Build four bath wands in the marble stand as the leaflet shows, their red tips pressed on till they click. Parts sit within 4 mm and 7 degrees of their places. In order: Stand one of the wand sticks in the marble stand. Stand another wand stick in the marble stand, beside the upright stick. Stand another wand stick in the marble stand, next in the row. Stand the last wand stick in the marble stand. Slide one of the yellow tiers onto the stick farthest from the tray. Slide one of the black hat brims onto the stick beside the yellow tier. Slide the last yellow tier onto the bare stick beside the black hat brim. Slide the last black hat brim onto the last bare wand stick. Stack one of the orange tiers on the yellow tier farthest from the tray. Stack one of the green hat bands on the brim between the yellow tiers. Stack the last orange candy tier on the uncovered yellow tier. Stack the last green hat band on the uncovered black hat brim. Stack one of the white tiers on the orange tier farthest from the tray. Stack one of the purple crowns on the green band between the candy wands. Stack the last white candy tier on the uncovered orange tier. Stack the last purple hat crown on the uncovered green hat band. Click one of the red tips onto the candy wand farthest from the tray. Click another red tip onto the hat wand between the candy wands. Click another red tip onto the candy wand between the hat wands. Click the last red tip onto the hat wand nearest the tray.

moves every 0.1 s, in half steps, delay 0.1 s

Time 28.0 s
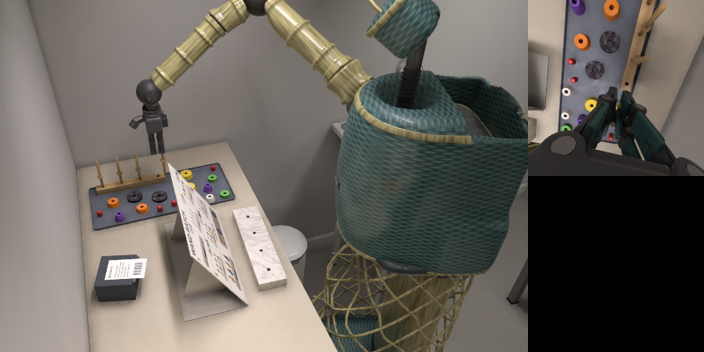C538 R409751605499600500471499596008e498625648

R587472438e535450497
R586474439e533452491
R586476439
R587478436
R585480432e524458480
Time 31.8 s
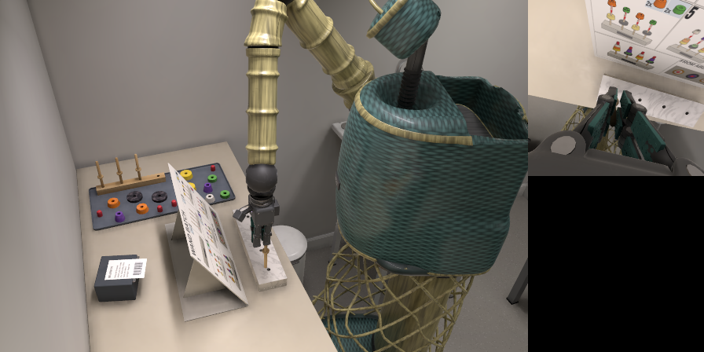C538 R502753495500600500471500596008e508588551

R513518510
R506516504
R501516504
R501518502
R500522500e494514479
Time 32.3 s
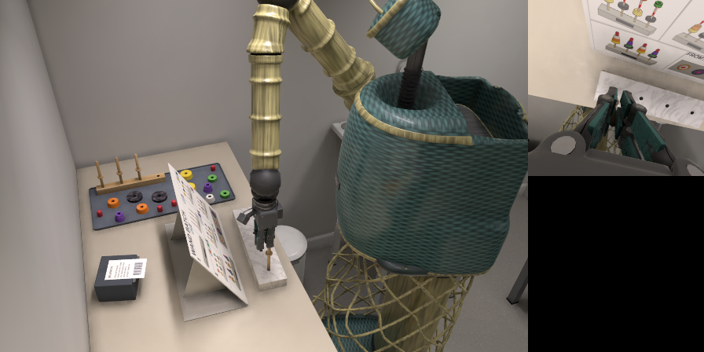C538 R504758497500600500471500596008e509590544

R502528499e493516471
R500526500
R499518498
R500510500
hold
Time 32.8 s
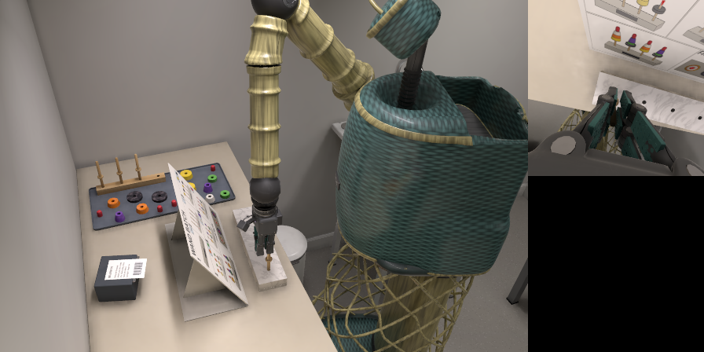C538 R504764496500600500471500596008e508593538

hold
hold
R500500500500500500523
hold
hold
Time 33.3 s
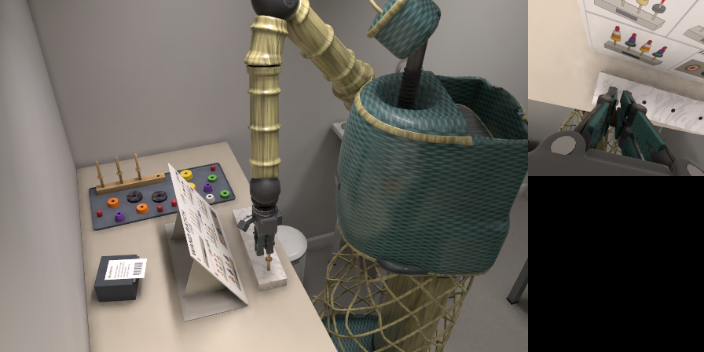C538 R504764497500600500471500596022e508593539

hold
R499496498
R499478498
R494458500
R475438512
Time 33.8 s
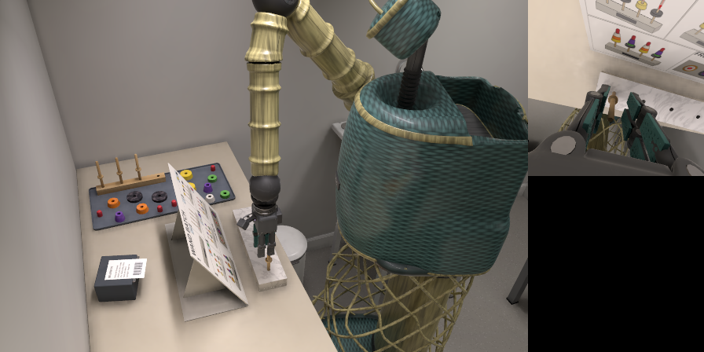C538 R503759496500600500471500596032e508590544

R455428528e486480624
R442438550e483488631
R436456568e486498624
R434470579e489504616
R437478585e494508610
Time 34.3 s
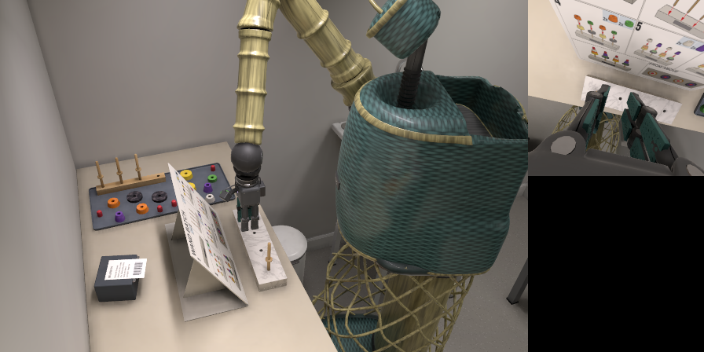C538 R488744511500600499471501596032e505588578

R438484589e498510604
R439488590e502514598
R439490590503500501500e505516595
R438490589503500501514e507518590
R438492589e507520585
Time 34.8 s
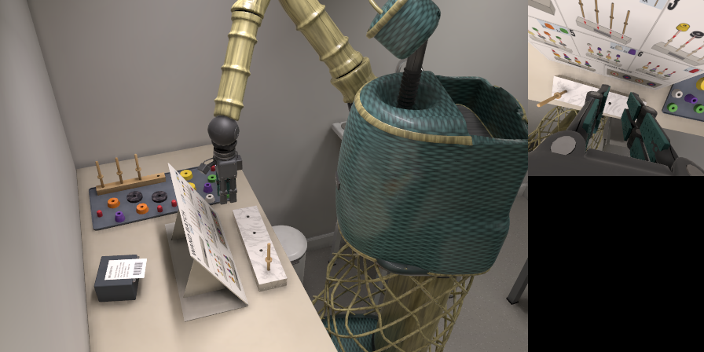C538 R471740536500600499471501596034e505592608

R439494590e510522582
R439496590e511524577
R436496589e511526573
R436496589e511526567
R435498587e510528563
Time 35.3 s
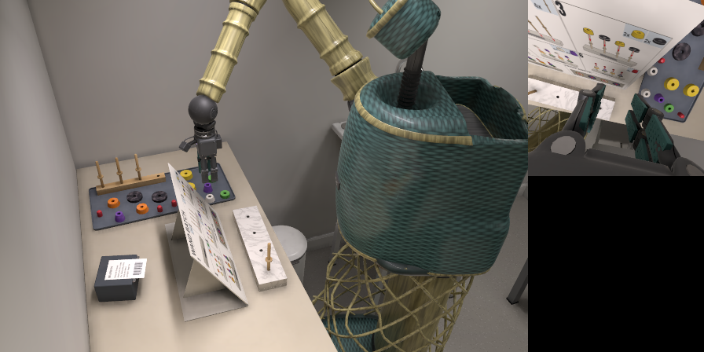C538 R454739560501600499471501596046e509599630

R432500584e505530556
R427502582e501532547
R420506574e490534534
R413510564e478538521
R407512553e470540512
